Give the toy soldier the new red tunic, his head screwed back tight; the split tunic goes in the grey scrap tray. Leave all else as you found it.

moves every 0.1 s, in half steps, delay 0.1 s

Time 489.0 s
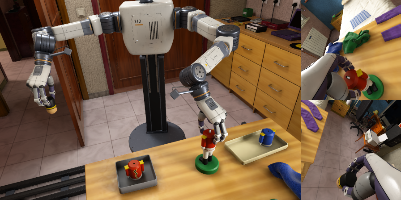C532 R388615434500600500487500401033t515523624i524570625m506571624r490543556l478542550e353578532 L540641400501600500439500580053t515488625i524420626m506420625r490458557l478459551e573582488

Lr500501506l500501503
L500490500t500505500i500494500m500495500l500500502
L500476500r500501505
L500460500r500500502l501500502
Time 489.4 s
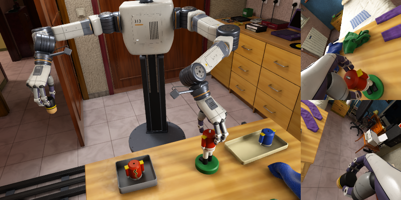C532 R388615434500600500487500401033t515523624i524570625m506571624r490543556l478542550e353578532 L540640400501600500439500580060t515491625i524415626m506416625r490460564l478461556e573582488

L500448500m500498500r500500502
L500448500l500500502
L500458500l500500502
L500476500
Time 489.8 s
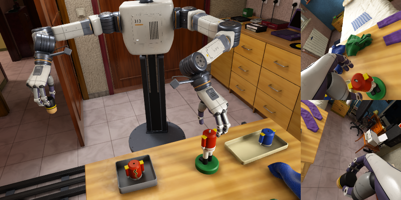C532 R388615435500600500487500401033t515523624i524570625m506571624r490543556l478542550e353578532 L540630400501600500439500580066t515494625i524412626m506413625r490460566l479461558e574578488

L500488500
hold
hold
B500500501
B500500507
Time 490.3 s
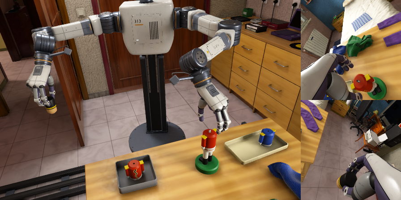C532 R388615434500600500487500401033t515523624i524570625m506571624r490543556l478542550e353578532 L540628400501600500439500580066t515494624i524412626m506413625r490460566l479461559e574576488

B500500519
B500500533
B500500546
B500500556
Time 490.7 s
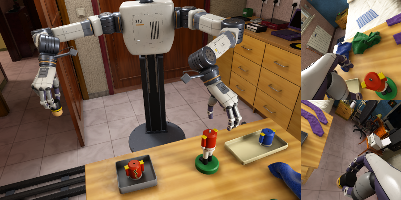C532 R398615428500600500494500400033t515523624i524570625m506571624r490543556l478542550e356578525 L552628405501600500434500575066t515494624i524412626m506413625r490460566l479461559e579576493

B500500565
B500500571
B500500576
B500500576
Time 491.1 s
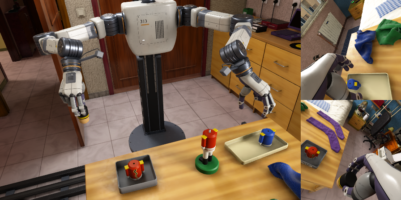C532 R431615414500600500513500401033t515523624i524570625m506571624r490543556l478542550e369578502 L587628421501600500421500561066t515494624i524412626m506413625r490460566l479461559e595576511

B500500574
B500500569
B500500562
B500500552
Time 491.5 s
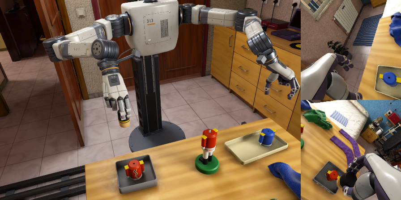C532 R473615406499600500536500407033t515523624i524570625m506571624r490543556l478542550e396578475 L623628449500600500409500541066t515494624i524412626m506413625r490460566l479461559e611576543

B500500542
Rt502513497i498494499m501494498 B500500529
B500500515
hold
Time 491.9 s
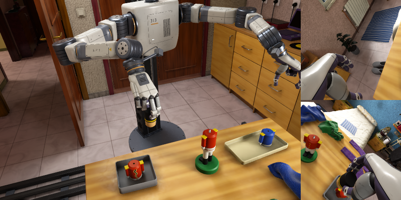C532 R490615405499600500545500410033t515523624i524570625m506571624r490543556l478542550e405578467 L635628463500600500405500532066t515494624i524412626m506413625r490460566l479461559e614576554

hold
hold
hold
hold
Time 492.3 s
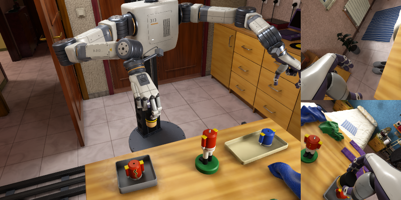C532 R489615405500600500545500410033t516523624i523571625m506571624r490543556l478542550e406578467 L635628462500600501405500532066t515494624i524412626m506413625r490460566l479461559e614576554

L481502489495502503500
L457502476489504506500
L432504460482508508500
L417504452477508512500
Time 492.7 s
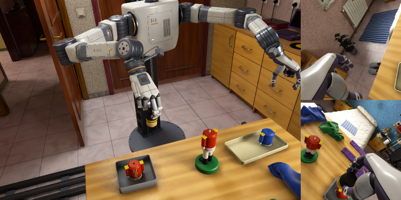C532 R490615405500600500545500411033t516523624i523571625m506571624r490543556l478542550e406578467 L629628459497600496406499534066t515494624i524412626m506413625r490460566l479461559e614577554

L408506447475510513500e489514488
L407508446474510515500e486514480
L407506443474510515500
L405506444474510515500
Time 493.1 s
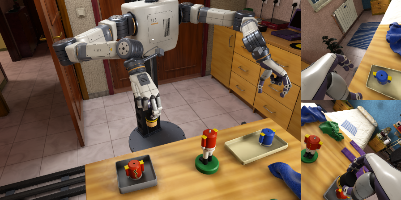C532 R490615405500600500545500411033t516523624i523571625m506571624r490543556l478542550e406578467 L610629448487597479409497540066t515494624i524412626m506413625r490460566l479461559e611580551

L405506444474510515500
L407508446473510513500e477524478
Rt500513497i500493499 L405508444473510513500e473524474
L405508444474510515500e468528473
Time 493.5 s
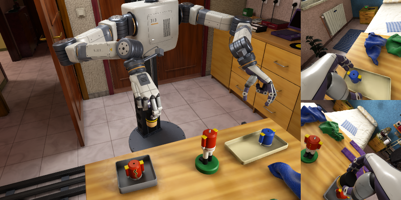C532 R490615405500600500545500411033t516523624i523571625m506571624r490543556l478542550e406578467 L590630436476590463412496547066t515494624i524412626m506413625r490460566l479461559e607586546

L405508444474510515500e464534471
L407508443474510515500e460532470
L407510443474510515500e455534469
L407508443473510513500e449534467
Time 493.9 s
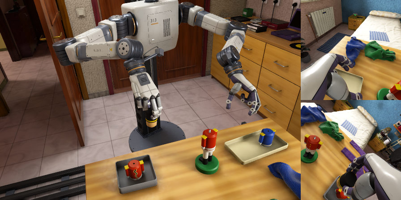C532 R490615405500600500545500410033t515523624i524570625m506571624r490543556l478542550e406578467 L568632422463577448417497555066t515494624i524412626m506413625r490460566l479461559e597593538

L411508447474508512500e447534470
R503498500 L417508449475508513500e445532471
R513500500500498500500 L433506461481506510500
R523498498 L454504474486504507500
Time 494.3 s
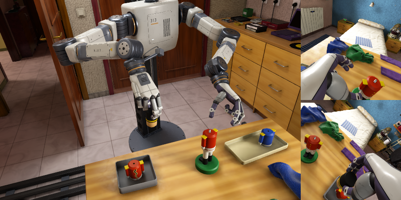C532 R491615405500600500545500411033t515523624i524570625m506571624r490543556l478542550e407578466 L550633411453564439420499560066t515494624i524412626m506413625r490460566l479461559e586600532

R520498499500498500500 L478502486
hold
hold
hold
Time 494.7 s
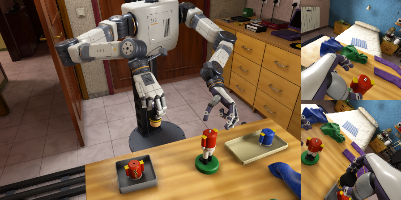C532 R493615405500600500546500411033t515523624i524570625m506571624r490543556l478542550e409578465 L548633410452562438421500561066t515494624i524412626m506413625r490460566l479461559e583601531

R500500500
R510500498500496500500 L495506493500502500500
R522500496500488500500 L487518481500504500500e478496486
R539502494500480500500 L478528473500504500500e464490477
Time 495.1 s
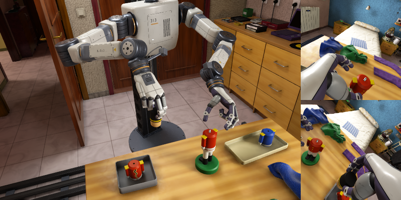C532 R495615405500600500549500413033t515523624i524570625m506571624r490543556l478542550e410578465 L546635408451562438421500562066t515494624i524412626m506413625r490460566l479461559e582601530

R553504491500472500500 L477530469e456490475
R564504490500466500500 L478528470e452496477
R569502488500464500500 L480524475500500500500
R567502489500464500500t502514496i498493498m500493498 L486518483
